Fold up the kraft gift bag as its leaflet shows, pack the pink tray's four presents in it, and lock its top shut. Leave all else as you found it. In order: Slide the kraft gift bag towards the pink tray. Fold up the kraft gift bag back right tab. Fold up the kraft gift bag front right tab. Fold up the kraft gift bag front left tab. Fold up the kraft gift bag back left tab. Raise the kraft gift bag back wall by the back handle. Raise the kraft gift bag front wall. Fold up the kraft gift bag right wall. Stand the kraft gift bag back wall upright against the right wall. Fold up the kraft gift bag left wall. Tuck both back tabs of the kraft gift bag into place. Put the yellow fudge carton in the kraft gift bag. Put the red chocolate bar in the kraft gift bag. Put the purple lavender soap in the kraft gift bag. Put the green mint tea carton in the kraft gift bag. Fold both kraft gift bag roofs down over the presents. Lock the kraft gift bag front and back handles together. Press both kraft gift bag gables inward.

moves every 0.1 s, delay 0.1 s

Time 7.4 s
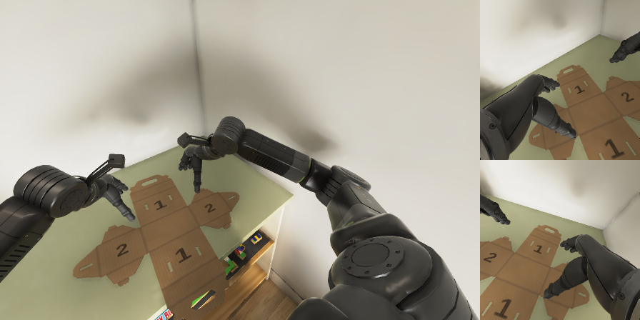C537 R463609373471594482447500585096t515488623i521606624m504606625r487607622l472604602e563589341 L425609349529594518554500416096t515512623i521394624m504394625r487393622l472396602e396585247 E457536

E558530
E593547
E616559
E622562
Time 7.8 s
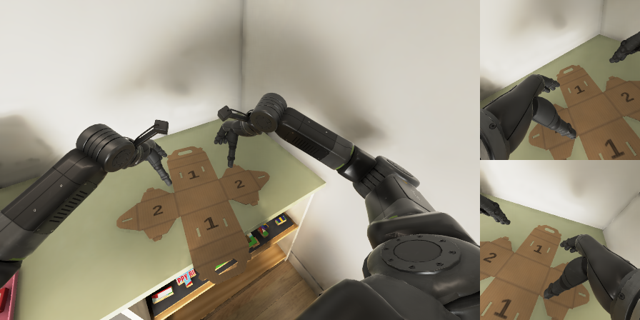C546 R507606379467594491475500597096t515488623i521606624m504606625r487607622l472604602e593587318 L463606367533594509526500403096t515512623i521394624m504394625r487393622l472396602e406582279 E475545

E607555
E576539
hold
hold
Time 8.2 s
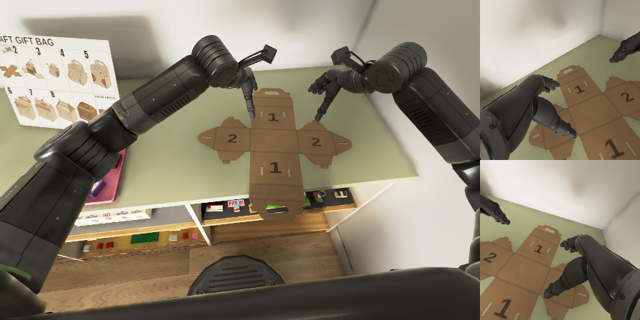C557 R560603368466594504512500599096t515488623i521606624m504606625r487607622l472604602e617584280 L515603373534594496489500401096t515512623i521394624m504394625r487393622l472396602e429579312 E496556

hold
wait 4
Lm500502500
Li498500500m500519499r500511501l500502501
Li496500500m500544485r500542494l502524507
